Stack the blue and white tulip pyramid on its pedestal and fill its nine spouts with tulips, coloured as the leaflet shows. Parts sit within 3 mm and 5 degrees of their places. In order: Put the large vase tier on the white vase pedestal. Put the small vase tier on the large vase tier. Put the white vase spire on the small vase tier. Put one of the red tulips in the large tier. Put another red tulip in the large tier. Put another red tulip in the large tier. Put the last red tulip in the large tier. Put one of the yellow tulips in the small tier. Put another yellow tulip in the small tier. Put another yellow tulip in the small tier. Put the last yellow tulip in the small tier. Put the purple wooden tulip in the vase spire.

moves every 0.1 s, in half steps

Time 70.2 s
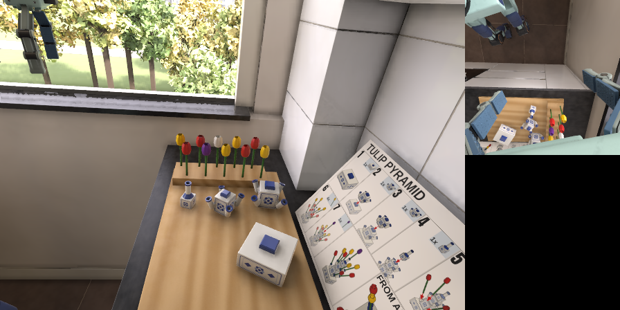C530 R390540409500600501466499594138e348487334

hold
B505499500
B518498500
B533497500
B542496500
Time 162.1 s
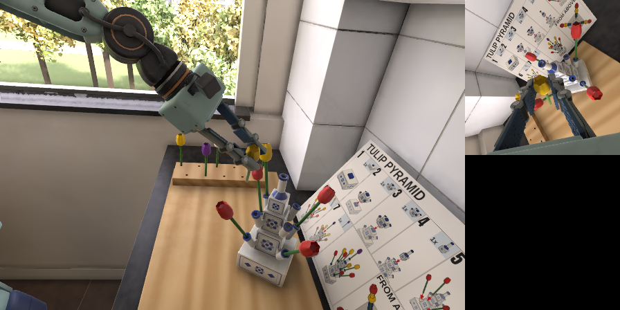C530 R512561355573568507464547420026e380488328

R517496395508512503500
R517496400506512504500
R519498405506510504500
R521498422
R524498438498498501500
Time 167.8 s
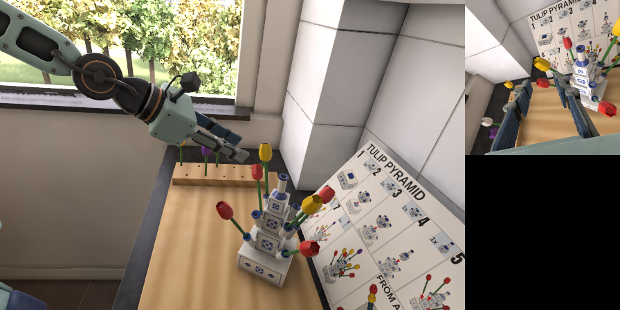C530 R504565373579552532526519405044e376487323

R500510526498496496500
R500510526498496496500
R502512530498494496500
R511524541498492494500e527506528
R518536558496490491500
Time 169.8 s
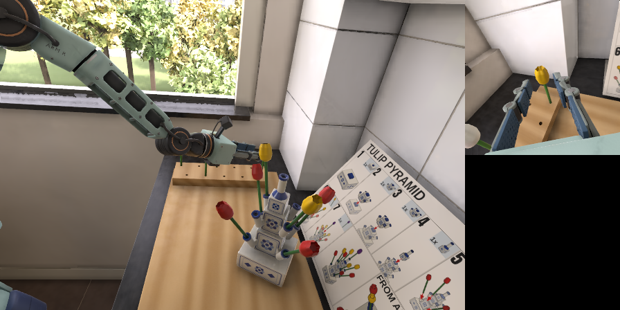C530 R522597425577534554557499418044e406514370

R512504508
R521508515503502501500
R527512519
R530514520500500500500
R527512519
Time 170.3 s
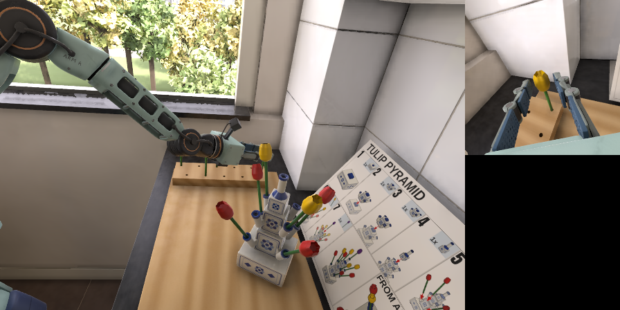C530 R529600429577534553557500418044e410519372

R521508513
R512506508
R506502504
hold
hold
R500500500500500500474
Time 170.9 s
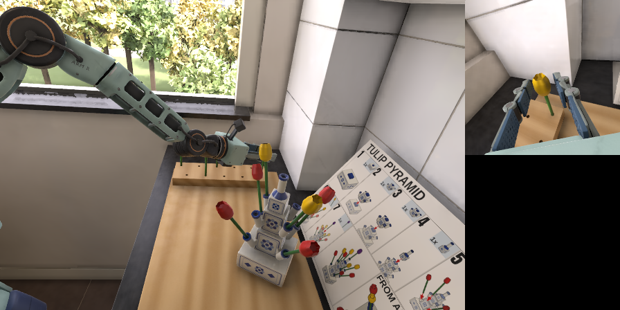C530 R531601431577534553557500418044e412521373

hold
hold
hold
hold
hold
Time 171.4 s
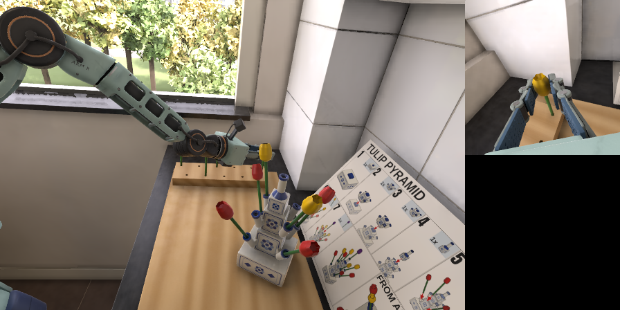C530 R531601431577534553557500418026e412521373

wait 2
R500490500
R499478498
R499460498
R503444497500502500500
R506436484499506503500
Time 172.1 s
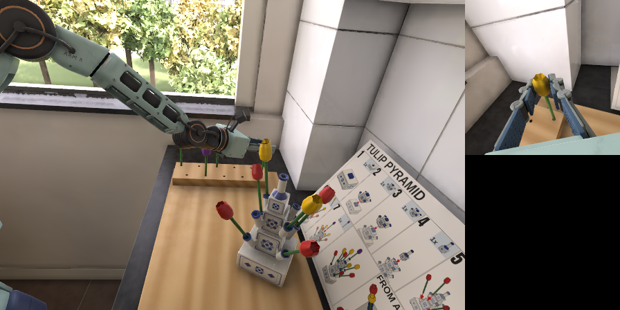C530 R531593430578534553556500417026e410517371

R511438469495510504500
R518446449494516507500
R524450434494522507500
R527454419492526508500
R529458414491528510500
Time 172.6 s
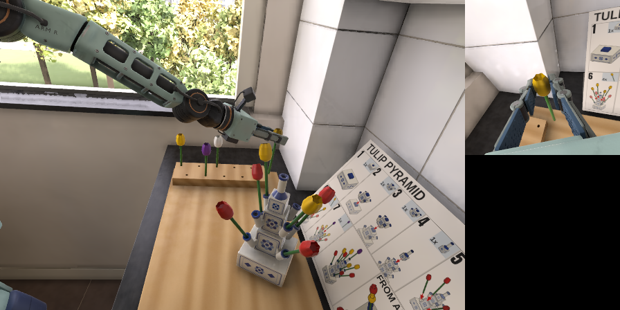C530 R536578415583541538542499409026e405509364

R530458412491528510500
R531456409491530510500
R530458412491530510500
R532458411491530510500
R530460412491528510500e512504493
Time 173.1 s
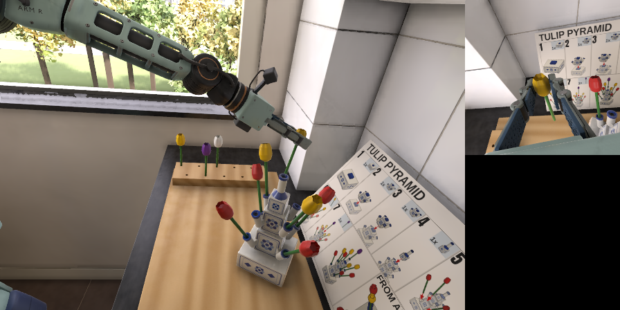C530 R545567391585552511516494402026e405506359

R529460410491528510500e516510498
R527468409491528510500e523514499
R524476408491530510500e527518497
R519490425492524508500
R511496443493518505500
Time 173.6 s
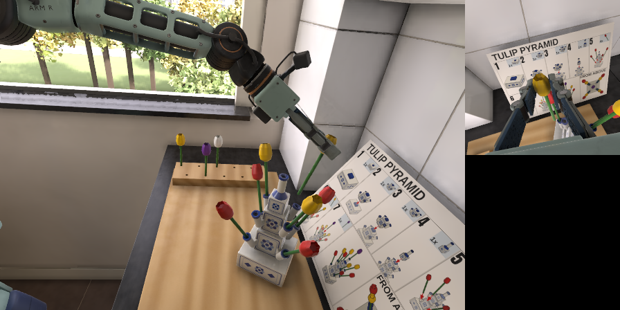C530 R551559367579560486492488401026e411509357

R505500470
R502500488
hold
hold
hold
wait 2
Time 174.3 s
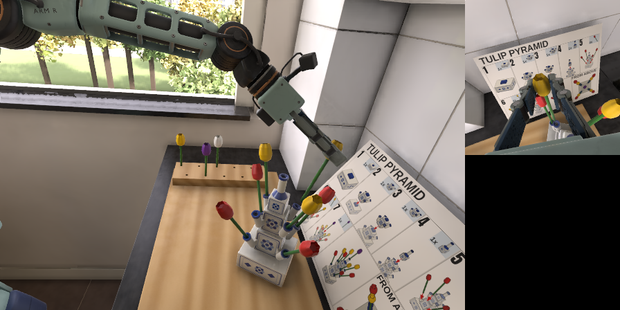C530 R552560363578560482489486402026e412510357

R498502501499500503500
R496506500
R496510500
R495514498
R492520497
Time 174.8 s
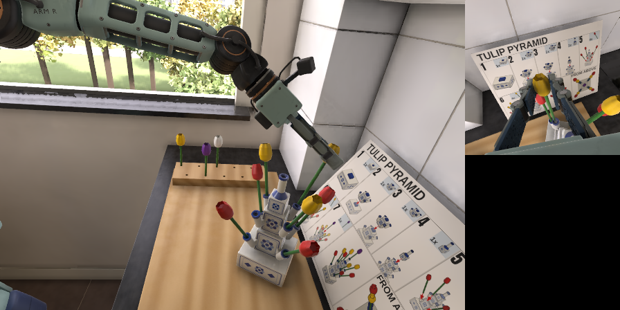C530 R551562363577561482489485402026e412510357

R490524498
R490524498
R490522498
R492522497
R495518498
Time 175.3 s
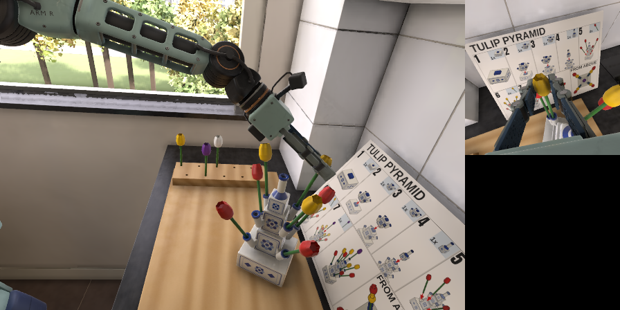C530 R548569362577561482489485402026e410509359

R497510499501500502500
R497506499
hold
R500500500
hold
R500500500500500500518
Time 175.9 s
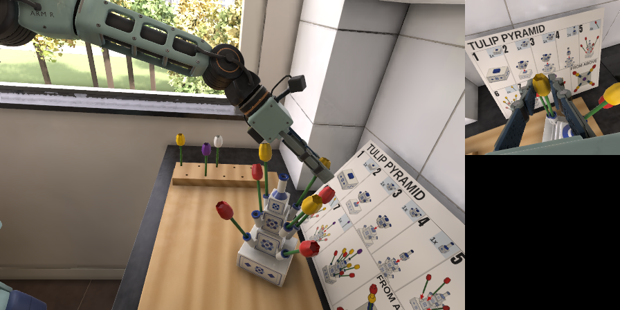C530 R548569362577562482489485402026e410509359

hold
hold
hold
hold
hold
R494492502
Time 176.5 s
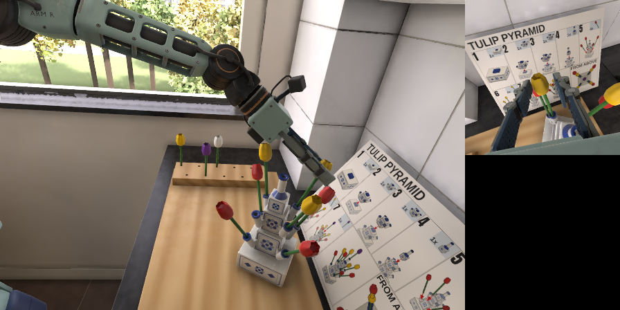C530 R548569362577562482489485402044e410509359

R487482505
R475468513
R463460520500496500500
R451460533502490499500
R444468547502486499500
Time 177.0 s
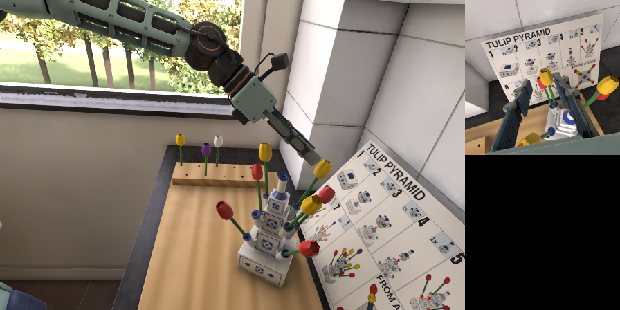C530 R538560368578561487494486401044e402503357

R439478560504480498500
R434486571504474500500
R429490575504472500500e445468477
R431494574506472500500
R429504575506472500500
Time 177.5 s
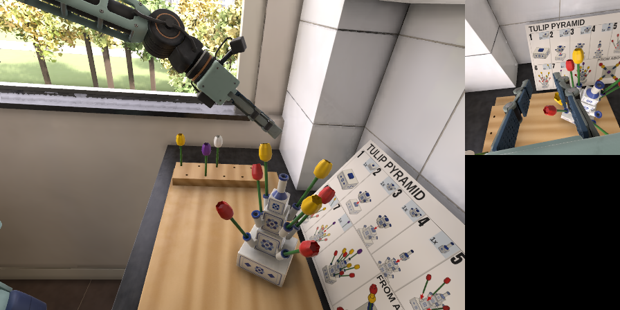C530 R520557388579560509518491402044e387494351

R428512567504472498500
R427522565504472498500
R428530561506472500500
R426540557506472500500
R425548553506472500500
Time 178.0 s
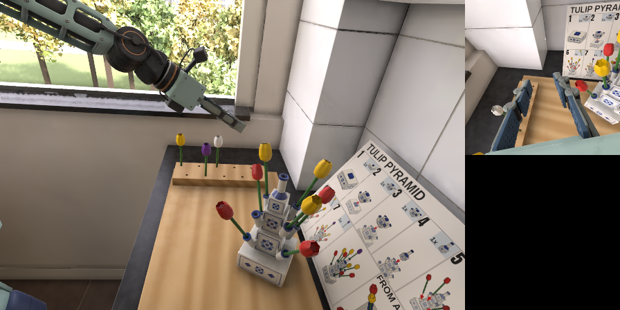C530 R500565404575557532542494410044e378490344

R424552551504472500500
R424554551504472500500
R422554552506470500500
R422554552506470500500
R421554550506472500500
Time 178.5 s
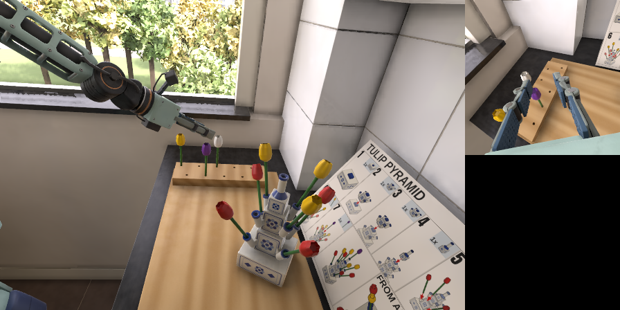C530 R480579418565554553565498424044e375489343

R420554553504472500500e508504510
R426552551504472498500
R431550546504472498500
R433546543504474500500
R447534535504480500500
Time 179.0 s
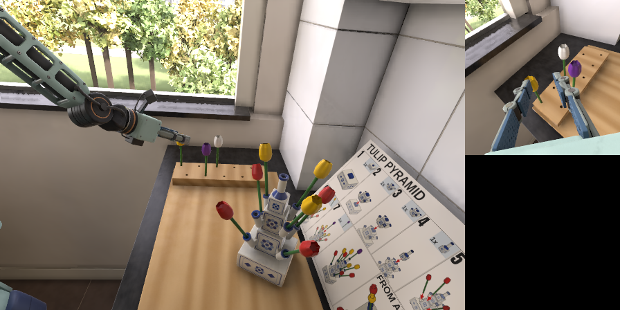C530 R461592430551551569581499441044e377491348

R465524521503488501500
R479514513502492499500
R490508506
hold
hold
hold
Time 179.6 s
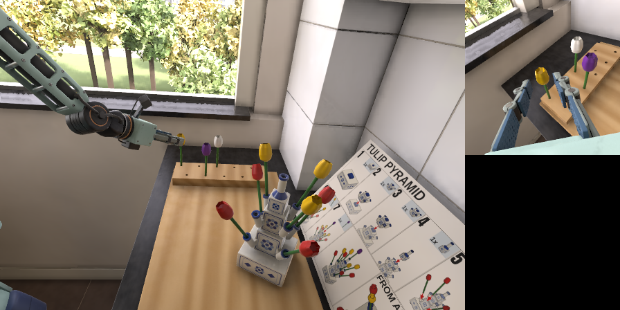C530 R457595433548550572584499445044e378492351

hold
R504504505
R507508512501498502500
R512514519
R516520524
R518520527
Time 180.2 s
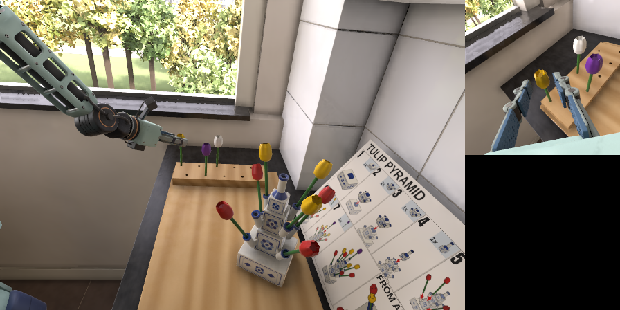C530 R459598437546550573584500446044e381494356

R517518525
R512512519
R506508510
R502504504
hold
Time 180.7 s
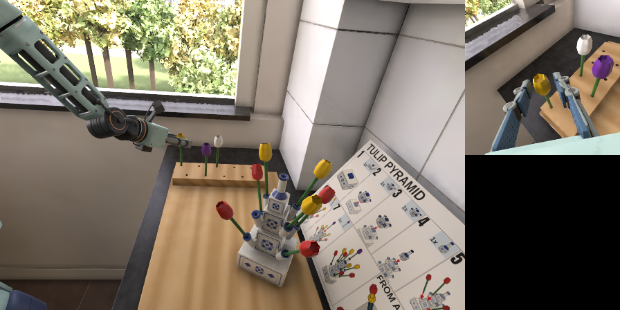C530 R462601441546550573584500446044e384497361

hold
R500500500500500500474
hold
hold
hold
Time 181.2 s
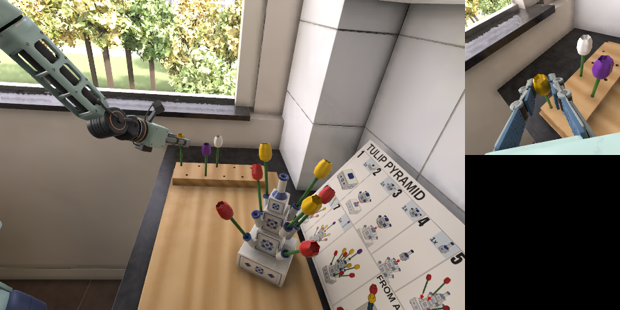C530 R462601441546550573584500446026e384497361

hold
hold
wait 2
R500490500
R500476500
R502458499
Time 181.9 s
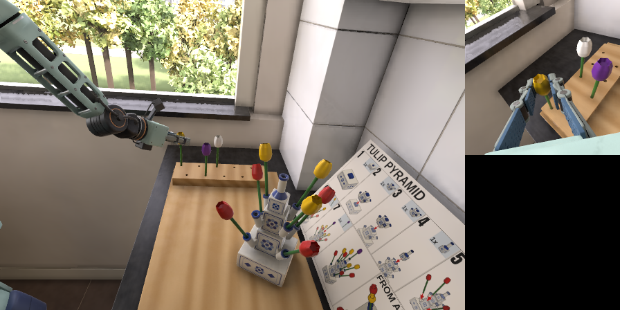C530 R462599441546550573584500446026e383496359

R503442497
R508438484502504499500
R516440465503506497500
R525450446504510494500
R535458429504514494500
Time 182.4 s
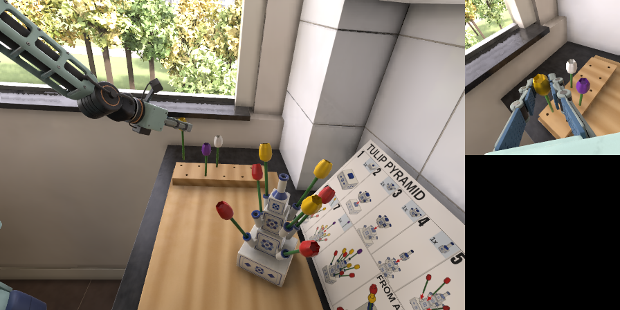C530 R466583434551548572582499442026e377490347

R540464418506516493500
R544466412506518493500
R543468411505518491500
R545466410505518491500
R545466410507520491500
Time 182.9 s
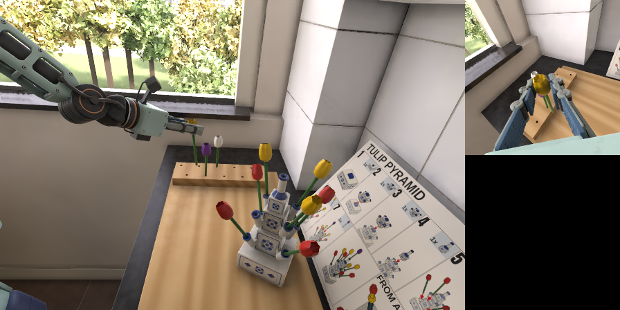C530 R477574410565540565571497430026e373487336

R545468410505520491500
R543466411505518491500
R544466408506518493500
R545468410508518492500
R544470408507518491500
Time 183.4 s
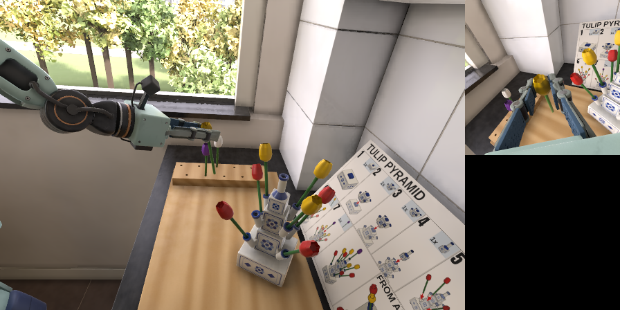C530 R489565385578531555558497419026e370486329

R542474409505518491500
R541478407505520491500
R543484406505520491500
R541492407505518491500
R536498416506516493500
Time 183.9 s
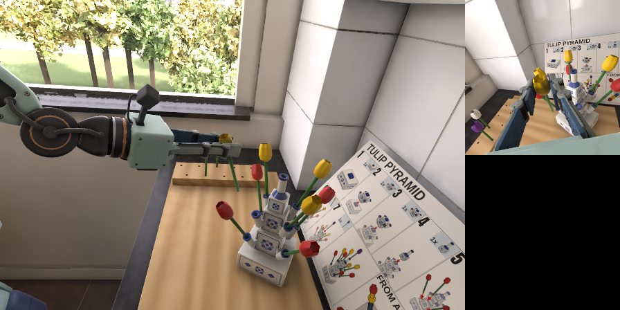C530 R500560360588522542544497410026e373486328

R530500427506514493500
R520502450504510494500
R513502469501508497500
R505500487
R500500496
